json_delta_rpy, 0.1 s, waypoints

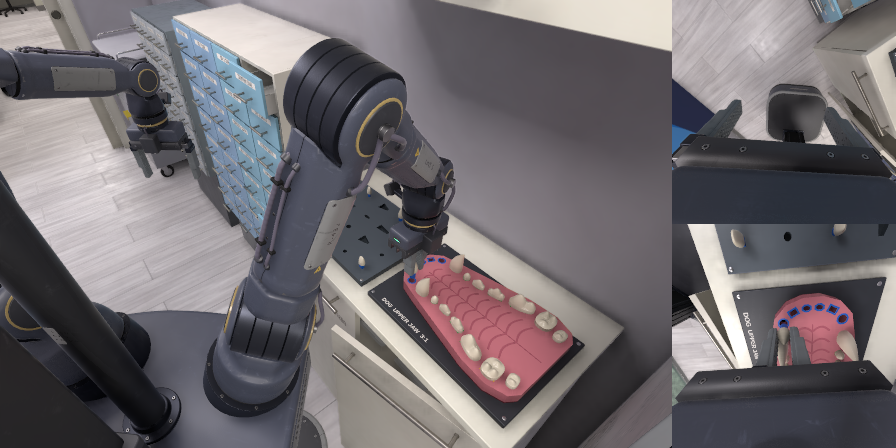R 288 -429 859, 0 0 -100, 67 -74 0, 15. L 456 133 955, 0 0 -100, 0 -100 0, 110. Base. Camera -257 -352 1454, 74 11 -66, 11 -99 -4

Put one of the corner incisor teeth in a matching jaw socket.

{"right": {"position": {"x": -0.4, "y": 0.0, "z": -6.8}, "rotation": {"roll": -0.1, "pitch": 0.1, "yaw": 0.2}, "grip": 0.00}, "left": {"position": {"x": -0.8, "y": 0.3, "z": -0.1}, "rotation": {"roll": 0.0, "pitch": -0.1, "yaw": 0.0}}, "base": {"forward": 0.1, "left": -0.2, "turn_left": 0.1}}
